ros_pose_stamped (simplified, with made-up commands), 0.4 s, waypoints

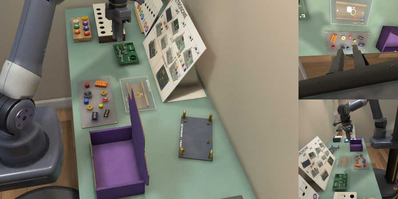R 419 361 271, -8 -20 -98, 37 -91 16, 22. Base. Camera 290 -728 1054, 16 68 -71, 98 -21 3
pose: {position: {x: 0.4188, y: 0.3614, z: 0.2711}, orientation: {x: 0.977, y: 0.186, z: -0.057, w: 0.091}}
gripper: {position: 0.0224}
base: {forward: 0.0000, left: 0.0000, turn_left: 0.000}

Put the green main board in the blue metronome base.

pose: {position: {x: 0.4609, y: 0.4974, z: 0.2066}, orientation: {x: 0.990, y: 0.112, z: 0.071, w: 0.045}}
base: {forward: -0.0001, left: 0.0000, turn_left: 0.000}
